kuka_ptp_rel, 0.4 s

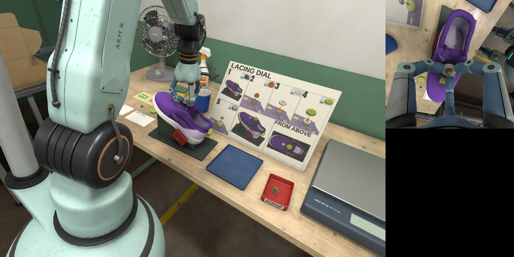R joints -14 14 115 -2 46 -158, 407 99 180, 0 -1 -100, -99 12 0, 23, tips 0 -21 132, 16 9 132, -17 9 132. Torso joints 306. Base. Camera -149 -314 572, 67 45 -59, 60 -80 6

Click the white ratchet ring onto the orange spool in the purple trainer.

PTP_REL {A1 0.01, A2 0.32, A3 0.16, A4 -0.02, A5 -0.47, A6 0.01}
GRIP(8.1)
SET_thumb({thumb_x 0.0, thumb_y 3.6, thumb_z -2.1})
SET_index({index_x -4.7, index_y -2.4, index_z -2.6})
SET_middle({middle_x 3.8, middle_y -2.8, middle_z -2.7})
